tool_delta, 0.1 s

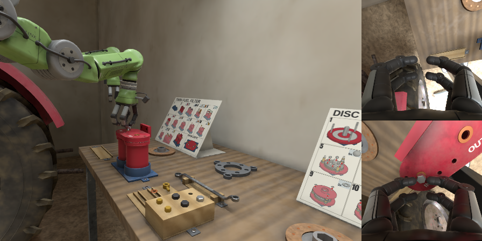R -222 147 841, -14 99 3, -23 0 -97, 18, tips 18 -17 131, 18 17 131, -18 16 131, -18 -16 131. L -367 77 1182, 0 100 -1, 33 0 -94, 15, tips 19 15 131, 18 -16 131, -18 -15 131, -18 16 131. Base. Camera 1109, 0 14 99, 100 -2 0

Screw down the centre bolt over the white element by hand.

R503509499491500439501t500500500i500500500m500500500r500500500 L500500500500500500501t500500500i500500500m500501500r500500500 B500500500
